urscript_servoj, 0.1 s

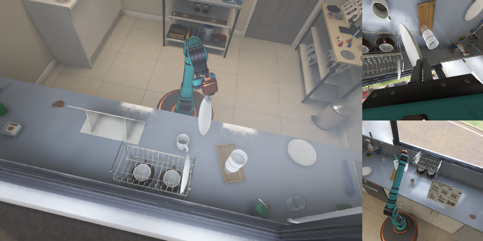R joints -13 -10 68 21 89 -10, 531 190 485, 41 46 -78, -54 82 20, 4. Base. Camera 1196 178 1329, -51 -9 -86, -27 96 6
servoj([-0.2253, -0.1681, 1.1802, 0.3667, 1.5568, -0.1832])
rq_move(245)
set_base([0.000, 0.000, 0.0000])

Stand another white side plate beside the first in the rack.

servoj([-0.0648, -0.0548, 1.0085, 0.4998, 1.6763, -0.0956])
rq_move(255)
set_base([0.000, 0.000, -0.0001])
